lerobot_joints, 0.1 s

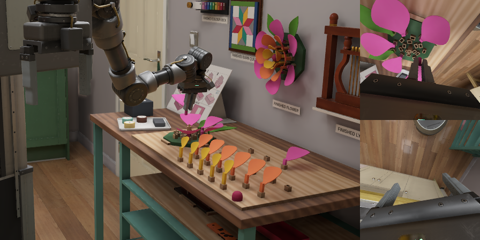R joints 124 36 -118 108 -75 24 159, 505 -279 1260, 0 0 -100, 0 100 0, 110. L joints -14 31 72 87 14 -114 71, 49 774 1003, -28 9 -96, -39 -92 3, 10. Torso joints 927. Base. Camera 1203 -893 1432, -57 79 -23, 81 59 2
{"right_j1.pos": 124.0, "right_j2.pos": 35.6, "right_j3.pos": -117.7, "right_j4.pos": 108.2, "right_j5.pos": -75.1, "right_j6.pos": 23.7, "right_j7.pos": 159.0, "right_grip.pos": 100, "left_j1.pos": -14.0, "left_j2.pos": 31.0, "left_j3.pos": 71.7, "left_j4.pos": 87.5, "left_j5.pos": 14.1, "left_j6.pos": -113.7, "left_j7.pos": 71.0, "left_grip.pos": 9, "t1.pos": 927.3, "forward.pos": 0.0, "left.pos": 0.0, "turn_left.pos": 0.0}

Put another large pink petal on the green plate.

{"right_j1.pos": 124.0, "right_j2.pos": 35.5, "right_j3.pos": -117.8, "right_j4.pos": 108.0, "right_j5.pos": -75.1, "right_j6.pos": 23.7, "right_j7.pos": 158.9, "right_grip.pos": 100, "left_j1.pos": -15.3, "left_j2.pos": 33.1, "left_j3.pos": 75.7, "left_j4.pos": 78.2, "left_j5.pos": 16.8, "left_j6.pos": -108.5, "left_j7.pos": 73.8, "left_grip.pos": 9, "t1.pos": 927.3, "forward.pos": 0.0, "left.pos": 0.0, "turn_left.pos": 0.0}
